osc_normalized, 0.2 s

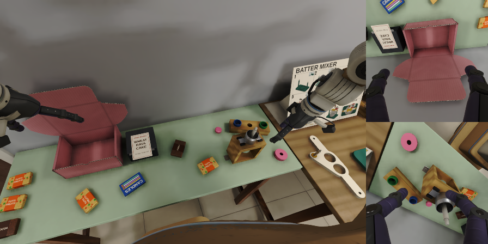R 326 -431 193, 16 8 -98, -54 84 -2, 65, tips 0 -41 146, 0 40 146. L 437 249 333, 34 -2 -94, 7 100 0, 126, tips 0 75 146, 0 -74 147. Base. Camera 87 -21 691, 59 -16 -79, -26 -97 0

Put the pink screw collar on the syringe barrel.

[-0.050, -0.204, -0.212, -0.064, 0.061, 0.181, -0.04, 0.000, 0.000, 0.000, 0.000, 0.000, 0.000, 0.002, -0.002, -0.001, 0.000, 0.000, 0.000, -1.00, 0.000, 0.000, 0.000, 0.000, 0.000, 0.000, 0.000, 0.000, 0.000]
